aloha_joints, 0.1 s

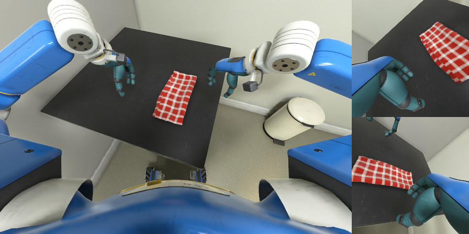R joints 43 76 -32 139 -109 70 -144, 441 -151 854, 1 0 -100, 81 58 1, 57, tips 15 11 124, 21 83 126, 4 83 126. L joints 47 62 -30 131 70 -100 56, 448 174 854, -26 4 -97, -95 16 26, 61, tips 15 -9 125, 22 -85 125, 4 -85 125. Torso joints 437. Base. Head 0 60. Camera 119 0 1211, 50 0 -87, 0 -100 0
[0.821, 1.084, -0.520, 2.293, 1.221, -1.747, 0.985, 0.64, 0.015, -0.009, 0.125, 0.022, -0.085, 0.125, 0.004, -0.085, 0.125, 0.749, 1.318, -0.565, 2.431, -1.911, 1.220, -2.509, 0.59, 0.015, 0.011, 0.124, 0.021, 0.083, 0.126, 0.004, 0.083, 0.126, 0.437, 0.000, 0.000, 0.000, 0.000, 1.050]

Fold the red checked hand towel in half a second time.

[0.831, 1.096, -0.529, 2.290, 1.230, -1.740, 0.985, 0.64, 0.015, -0.009, 0.125, 0.022, -0.085, 0.125, 0.004, -0.085, 0.125, 0.749, 1.323, -0.562, 2.430, -1.907, 1.221, -2.510, 0.60, 0.016, 0.010, 0.124, 0.021, 0.083, 0.126, 0.004, 0.083, 0.126, 0.437, 0.000, 0.000, 0.000, 0.001, 1.050]
